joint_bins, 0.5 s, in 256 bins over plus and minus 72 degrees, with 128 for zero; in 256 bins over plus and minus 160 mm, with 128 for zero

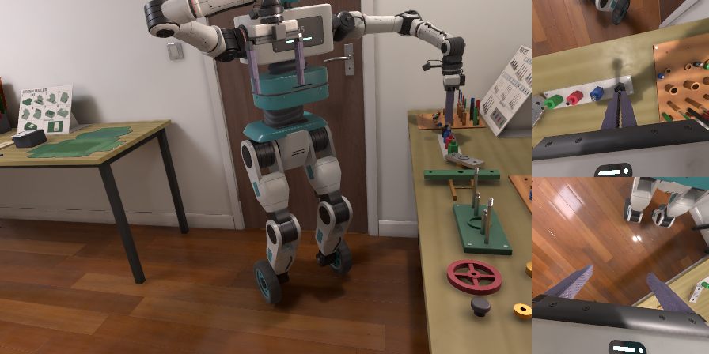R joints 120 50 -98 113 -66 97 -117, 388 -209 1076, 0 0 -100, 0 100 0, 128. L joints 27 85 -43 102 82 -76 61, 366 485 818, 0 0 -100, -71 71 0, 5. Torso joints 361. Base. Camera 1389 -687 1264, -86 34 -39, 42 90 -13

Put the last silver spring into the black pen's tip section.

128 128 128 128 128 128 128 255 128 128 128 128 128 128 128 34 128 128 128 128
